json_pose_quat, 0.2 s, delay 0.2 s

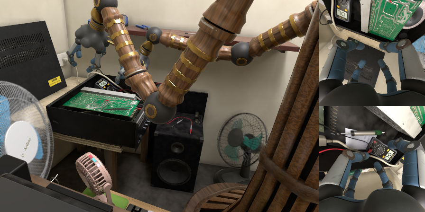R 733 326 748, 32 38 -87, 75 46 48, 27, tips 0 -25 179, 73 0 179, 0 22 179, -73 0 179. L 619 550 891, 43 25 -87, -81 -31 -50, 67, tips 0 43 179, 43 0 179, 0 -43 179, -43 0 179. Camera -366 679 1189, 79 -41 -46, -42 -90 7
{"right": {"position": [0.733, 0.326, 0.748], "rotation": [0.055, 0.457, 0.851, 0.253], "gripper": 0.027, "thumb": [0.000, -0.025, 0.179], "index": [0.073, 0.000, 0.179], "middle": [0.000, 0.022, 0.179], "ring": [-0.073, 0.000, 0.179]}, "left": {"position": [0.619, 0.550, 0.891], "rotation": [0.234, -0.800, 0.540, -0.112], "gripper": 0.067, "thumb": [0.000, 0.043, 0.179], "index": [0.043, 0.000, 0.179], "middle": [0.000, -0.043, 0.179], "ring": [-0.043, 0.000, 0.179]}}

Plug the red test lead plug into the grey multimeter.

{"right": {"position": [0.709, 0.303, 0.811], "rotation": [0.053, 0.457, 0.852, 0.250], "gripper": 0.028, "index": [0.072, 0.000, 0.179], "middle": [0.000, 0.022, 0.178], "ring": [-0.072, 0.000, 0.179]}, "left": {"thumb": [0.000, 0.043, 0.178], "middle": [0.000, -0.043, 0.178], "ring": [-0.044, 0.000, 0.179]}}
